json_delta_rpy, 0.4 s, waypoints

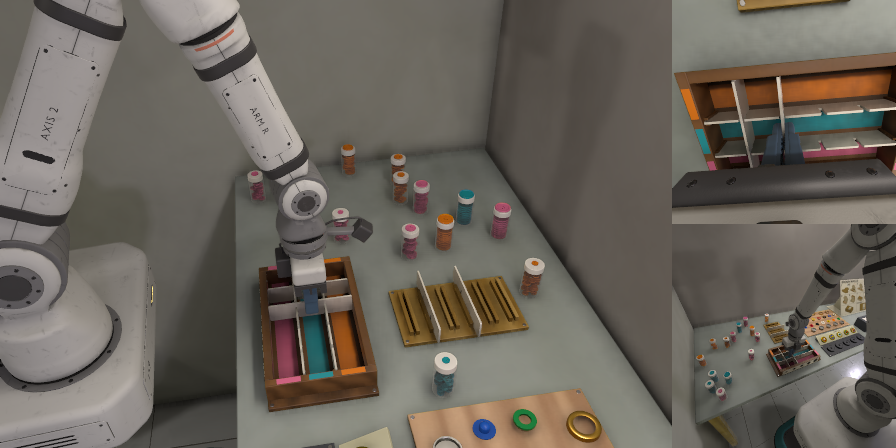R 421 35 32, 0 0 -100, -8 -100 0, 2. Base. Camera 347 -622 704, 14 78 -61, 97 -22 -5

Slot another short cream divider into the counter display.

{"arm": {"position": {"x": 0.0, "y": 0.0, "z": -8.0}, "rotation": {"roll": 0.0, "pitch": -0.2, "yaw": 0.0}, "grip": 0.00}, "base": {"forward": 0.3, "left": 0.0, "turn_left": 0.0}}
